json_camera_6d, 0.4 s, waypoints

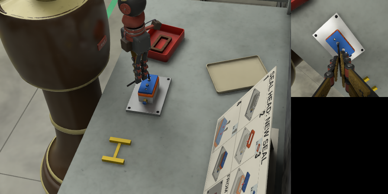R -20 -71 1443, 7 73 68, 61 51 -61, 5. Camera 1945, -8 -69 -72
{"arm": {"position": [-0.020, -0.071, 1.443], "rotation": [0.791, -0.458, 0.407, 0.608, 0.513, -0.606], "gripper": 0.005}}

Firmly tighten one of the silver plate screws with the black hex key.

{"arm": {"position": [-0.028, -0.086, 1.459], "rotation": [0.999, -0.051, -0.018, 0.023, 0.705, -0.709], "gripper": 0.000}}
